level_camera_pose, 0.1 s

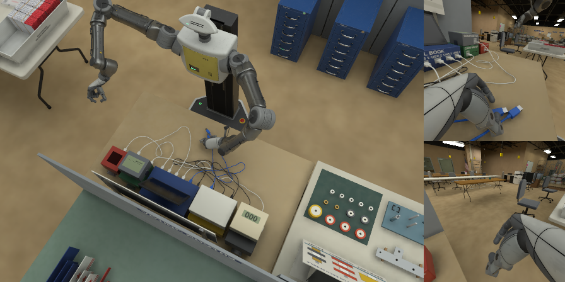R -746 1616 1032, 2 85 -53, -100 0 -5, 10, tips 17 32 122, 18 70 123, 7 47 80, -11 43 71. L -115 1821 882, -19 76 62, 95 0 30, 12, tips 16 -31 122, 18 -71 123, 7 -47 80, -11 -43 71. Base. Camera 1838, -5 90 43, 100 5 0
R314904508502585447400500495010t500500500i500500500m500500500r500500500 L471955470481576562595500530012t500500500i500500500m500500500r500500500 B500500500

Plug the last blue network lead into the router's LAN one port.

R314904508503585447400500495010r500500499 L471957470481577561595500530012r500500499
